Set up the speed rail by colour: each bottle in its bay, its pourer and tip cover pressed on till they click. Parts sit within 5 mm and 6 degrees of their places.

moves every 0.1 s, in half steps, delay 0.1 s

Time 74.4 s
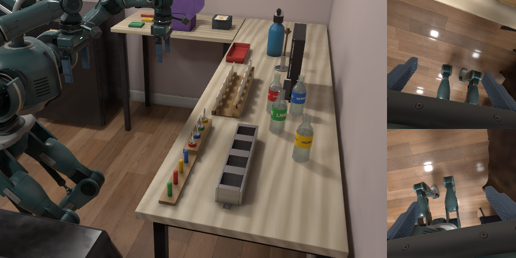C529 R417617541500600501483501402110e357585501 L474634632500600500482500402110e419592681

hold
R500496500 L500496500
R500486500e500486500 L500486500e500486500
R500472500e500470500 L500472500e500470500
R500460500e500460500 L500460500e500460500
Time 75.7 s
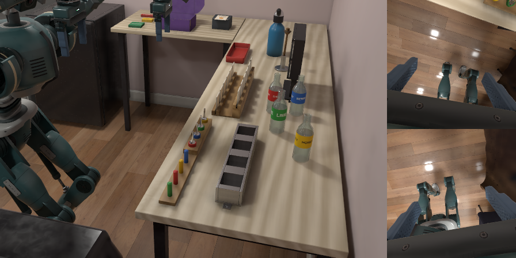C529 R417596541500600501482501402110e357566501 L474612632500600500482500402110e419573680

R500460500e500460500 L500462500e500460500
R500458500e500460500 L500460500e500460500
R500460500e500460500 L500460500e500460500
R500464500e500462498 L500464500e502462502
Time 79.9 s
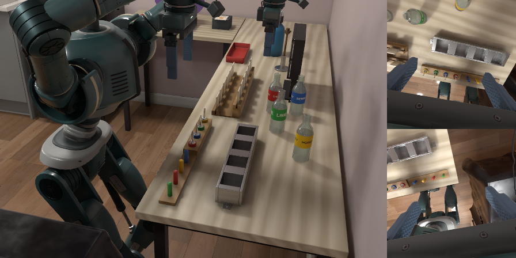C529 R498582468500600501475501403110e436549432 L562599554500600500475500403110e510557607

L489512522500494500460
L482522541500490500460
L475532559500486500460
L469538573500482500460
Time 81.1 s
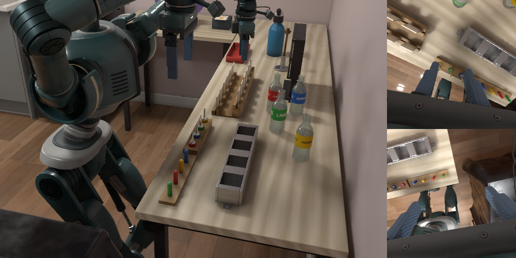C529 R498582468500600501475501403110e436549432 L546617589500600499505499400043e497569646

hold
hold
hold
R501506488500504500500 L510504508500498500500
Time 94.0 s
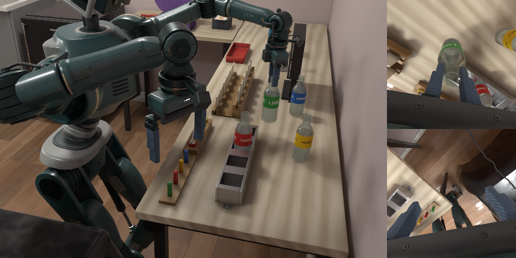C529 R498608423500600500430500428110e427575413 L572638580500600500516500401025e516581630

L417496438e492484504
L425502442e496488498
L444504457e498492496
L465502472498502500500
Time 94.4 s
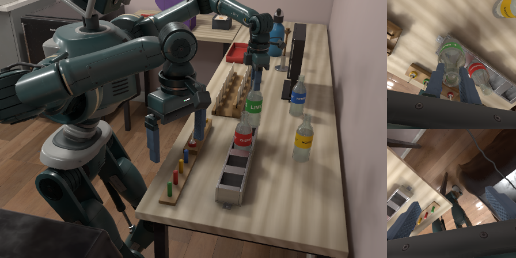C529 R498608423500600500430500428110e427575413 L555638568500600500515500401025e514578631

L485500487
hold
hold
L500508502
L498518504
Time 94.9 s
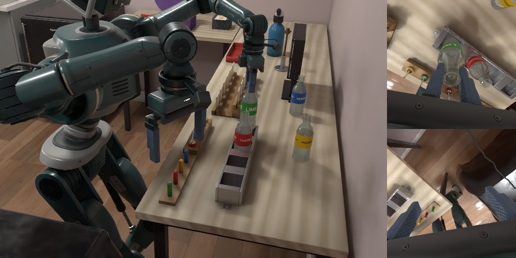C529 R498608423500600500430500428110e427575413 L552638565500600500515500401025e513577631

L498522504
L498522502
L500530500
L500540500
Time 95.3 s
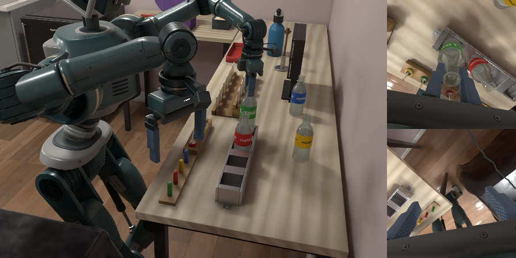C529 R498608423500600500430500428110e427575413 L551642566500600500515499401025e514579631

L500544500
L500544500
L500534500
L500522500e504502494
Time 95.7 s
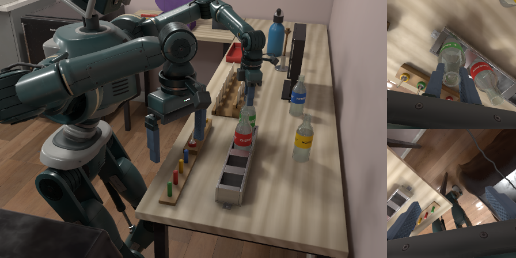C529 R498608423500600500430500428110e427575413 L551651566500600500515500401025e515583631

hold
L500502500
hold
hold
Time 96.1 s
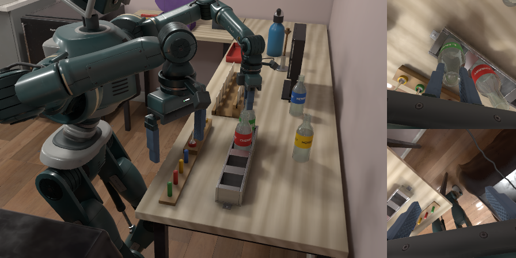C529 R498608423500600500430500428110e427575413 L551654566500600500515500401025e516583631

L500504500500500500516
hold
hold
hold
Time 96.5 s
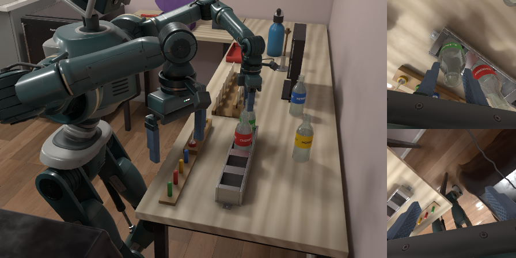C529 R498608423500600500430500428110e427575413 L551655566500600500515500401041e516583631

L500492500
L500480500
L500462500
L500442500
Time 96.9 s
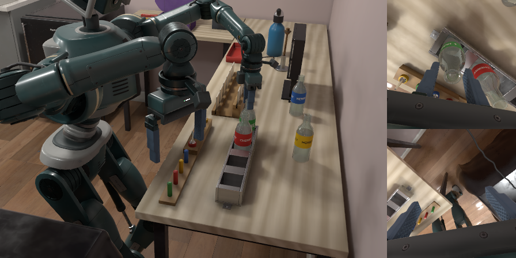C529 R498608423500600500430500428110e427575413 L551652566500600500515500401041e516582631

L506440506
L515452517
L532472536502498498503
L555486557504494490500
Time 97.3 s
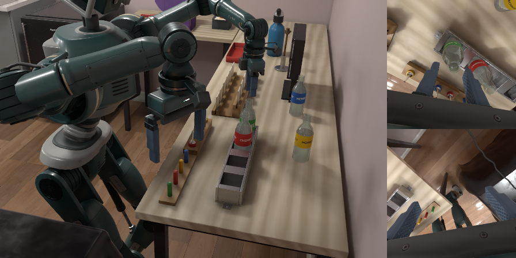C529 R498608423500600500430500428110e427575413 L554641568501600500515500401041e514579632

L571498571505490486500e487502521
L575504578505490484500e489504520
L577506576505492484500e493512518
L575508576503492486500e497514514
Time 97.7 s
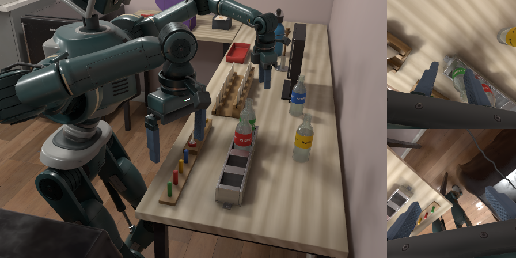C529 R498608423500600500430500428110e427575413 L569640584510599503521501402044e511580636

L575508578503492486500e500514510
L575506578505492486500e502512504
L577506578505492486500e504514500
L575506576505492486500e508514494
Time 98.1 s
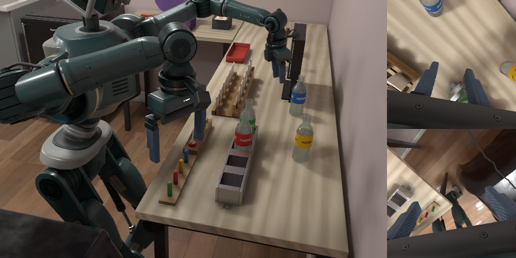C529 R498608423500600500430500428110e427575413 L585642600520598506527501404044e511583638

L575506578505492486500e510514490
L575506576505492486500e515516485
L573506573503492486500e521518479
L569506567503492486500
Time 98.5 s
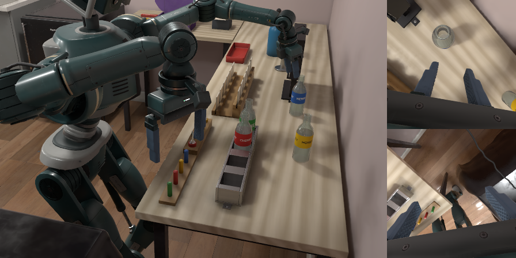C529 R498608423500600500430500428110e427575413 L601643617528595511533501406044e514586636

L556504555503494488500
L538502536502496492500
L521500519
hold
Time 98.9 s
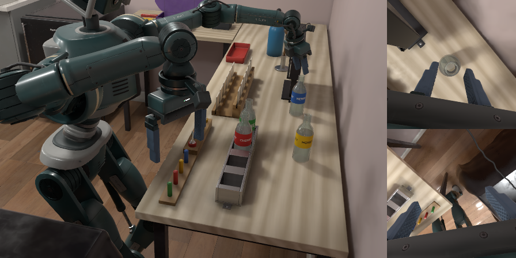C529 R498608423500600500430500428110e427575413 L611644627534593513537500407044e518590631

L502500500
hold
hold
L502512496
L502524494
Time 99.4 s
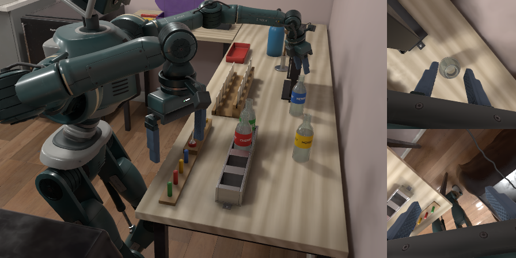C529 R498608423500600500430500428110e427575413 L612644628534593513537500407044e518591630

L502540494
L500548498
L500544500
L500528500500500498500
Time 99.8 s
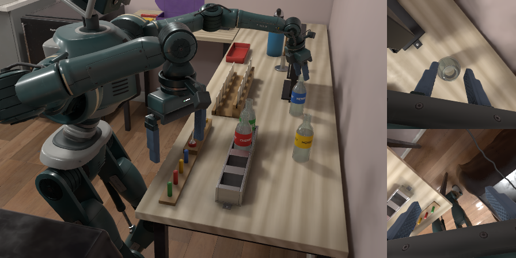C529 R498608423500600500430500428110e427575413 L612651627534593514537500407044e519594630

hold
hold
L500500500
L500500500500500500460
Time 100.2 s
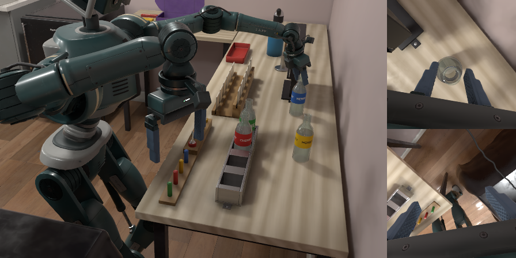C529 R498608423500600500430500428110e427575413 L612655627535593514537500407044e519595630

L500500500500500500460
L500500500500500500461
hold
hold
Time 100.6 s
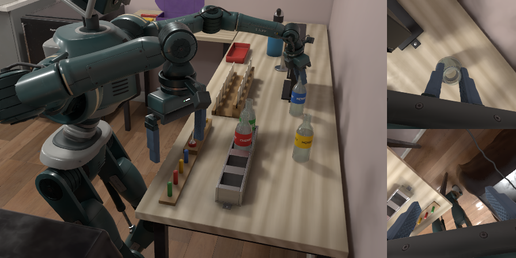C529 R498608423500600500430500428110e427575413 L612655627535593514537500407026e519595630

hold
L500494500
L500482500
L497468488
L487464467
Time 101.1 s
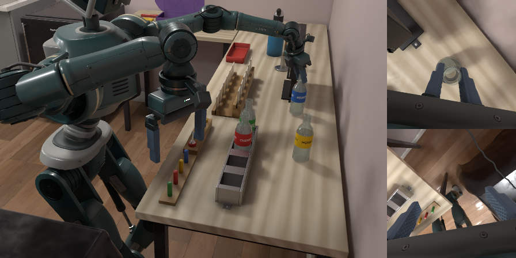C529 R498608423500600500430500428110e427575413 L612653627535593514537500407025e519595630

L479470441
L472482421
L466492404
L463496398e503474484
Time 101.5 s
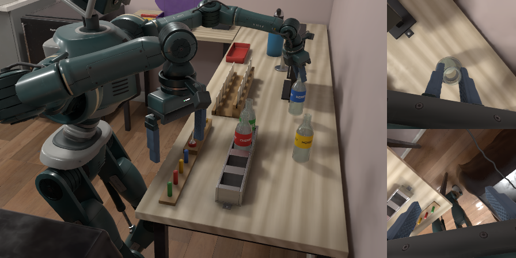C529 R498608423500600500430500428110e427575413 L607648613535593514537500407025e517590631

L461494400e505474478
L460492402e505474474
L458490404e507480472
L456486402e507480468
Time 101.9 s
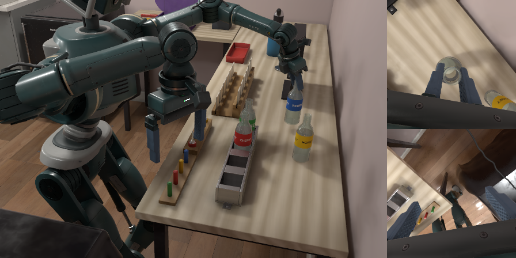C529 R498608423500600500430500428110e427575413 L599647591535593514537500407025e518584627

L456484404e508480464
L456484404e508480460
L452484406e508480456
L450484408e506480454
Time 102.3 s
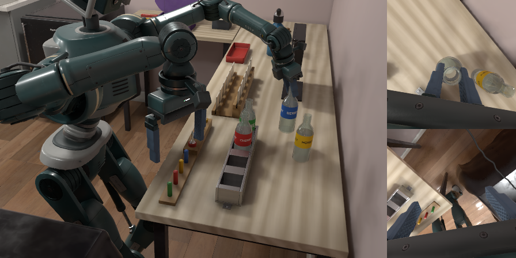C529 R498608423500600500430500428110e427575413 L589644571535593514537500407025e520580620

L448484410e504480452
L448484410e504480448
L446484409
L446484409
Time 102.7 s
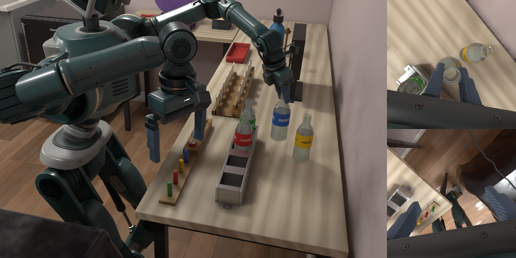C529 R498608423500600500430500428110e427575413 L578640551535593514537500407025e521576609

L444486409500502500500
L444488411
L442490411
L440494413
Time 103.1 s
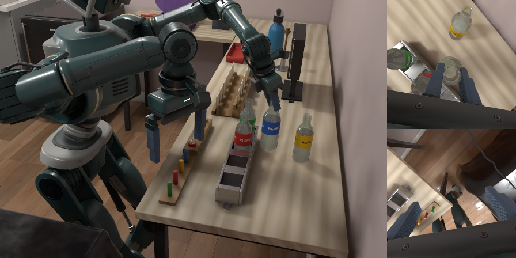C529 R498608423500600500430500428110e427575413 L566638532535593514536500407025e521573596

L438496415e487490429
L436498415e483492427
L434500417e481496429
L434502419e479500429
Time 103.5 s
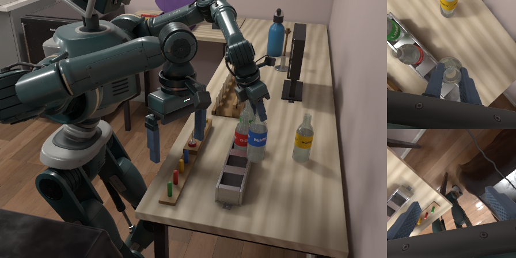C529 R498608423500600500430500428110e427575413 L552637513535593514536500407025e519571580

L434500421e475502429
L437500425e473504433
L449500440
L466500460
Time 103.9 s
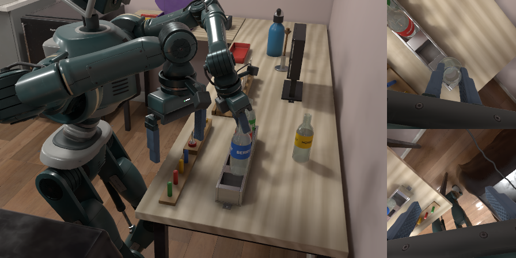C529 R498608423500600500430500428110e427575413 L538638497535593514536500407025e514572565

L481500479
hold
L500498498
hold
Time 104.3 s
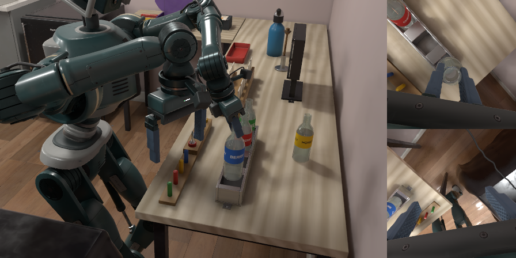C529 R498608423500600500430500428110e427575413 L535638493535593514536500407025e511573559

hold
L498508504
L498518506
L500522504
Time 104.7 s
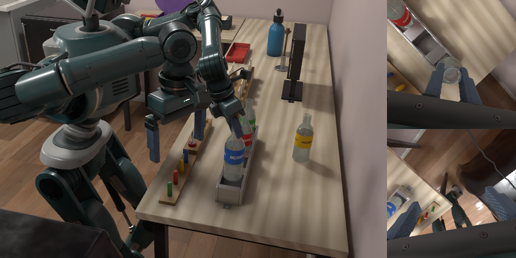C529 R498608423500600500430500428110e427575413 L535639493535593514536500407025e511573559

L500522500
L500530500
L500538500
L500544500
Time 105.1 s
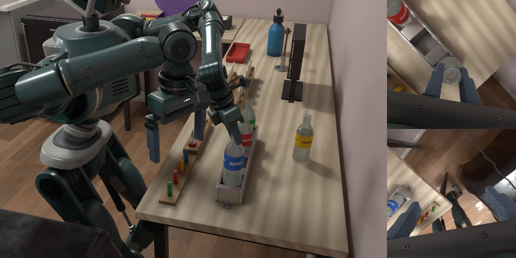C529 R498608423500600500430500428110e427575413 L535645494535593514536500407025e512575559

L498544500
L500534500
L500522500
L500510500
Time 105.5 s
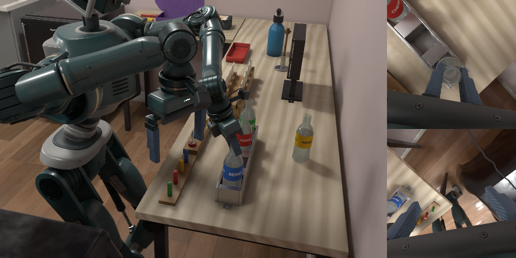C529 R498608423500600500430500428110e427575413 L535653493535593514536500407025e514579558

hold
hold
L500502500500500500516
hold
hold
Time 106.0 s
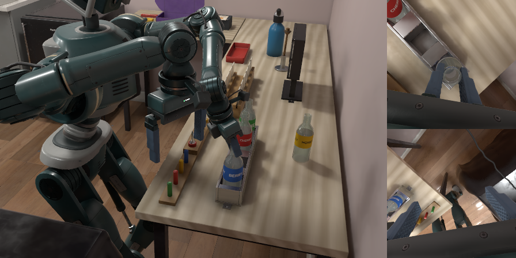C529 R498608423500600500430500428110e427575413 L535654493535593513536500407027e514580558

hold
hold
L500488500
L500474500
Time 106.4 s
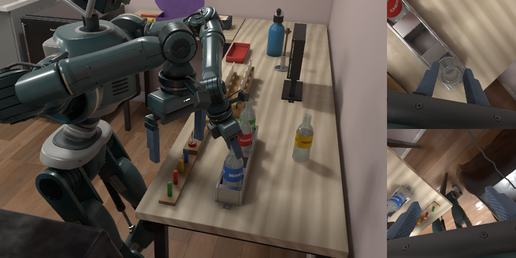C529 R498608423500600500430500428110e427575413 L535654493535593513536500407041e514580558

L500452500
L502440502
L510446508
L523460519500502502503
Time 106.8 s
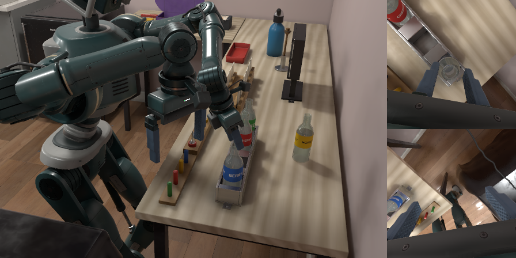C529 R498608423500600500430500428110e427575413 L535645494535593513536500407041e513576559

L546478536500504502500
L566492551500506504500
L575504560500508506500
L581506564498508504500
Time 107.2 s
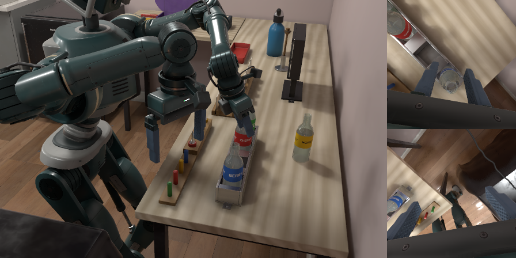C529 R498608423500600500430500428110e427575413 L544639501534593512533500406044e516574567

L581508564498508504500
L579508564500506504500e516510551
L579508562500506504500
L579506562500508504500
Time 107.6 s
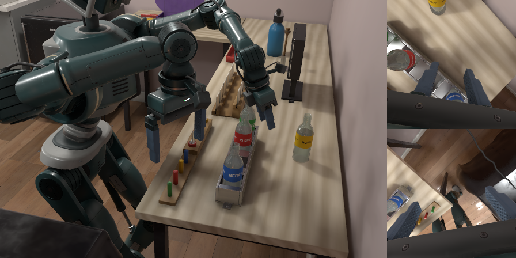C529 R498608423500600500430500428110e427575413 L561641514531595509528500404044e521577580

L579506562498508504500
L581506564498506504500
L579506562500506504500
L577508562500508504500
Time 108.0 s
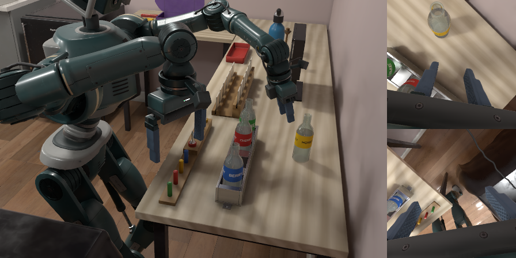C529 R498608423500600500430500428110e427575413 L578642528528596507523500403044e524581588

L573508557500508502500
L566506551498506502500
L546504536500504502500
L529502523
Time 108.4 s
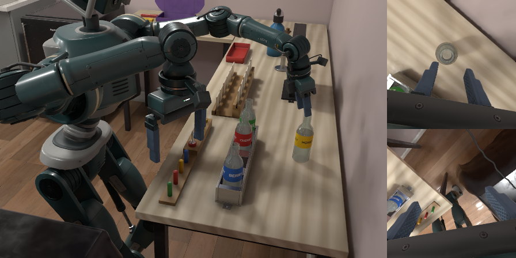C529 R498608423500600500430500428110e427575413 L594644540526596504518500402044e526587590

L514500509
L504500502500500500500
hold
hold
